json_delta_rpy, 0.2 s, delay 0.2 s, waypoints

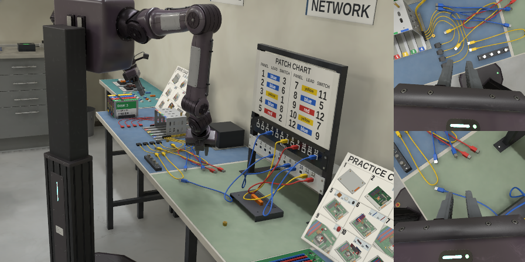R 188 -430 163, 53 30 -79, 50 -87 0, 23. L 350 48 287, 28 -32 -90, -77 -64 -1, 23. Base. Camera -1177 -1419 805, 76 57 -31, 61 -79 4

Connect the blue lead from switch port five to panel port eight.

{"right": {"position": {"x": -16.0, "y": 41.0, "z": -22.1}, "rotation": {"roll": 1.3, "pitch": -1.4, "yaw": 17.6}}, "left": {"position": {"x": 0.2, "y": 0.3, "z": -0.2}, "rotation": {"roll": -0.1, "pitch": -0.1, "yaw": 0.2}}, "base": {"forward": 0.3, "left": -0.2, "turn_left": 0.0}}
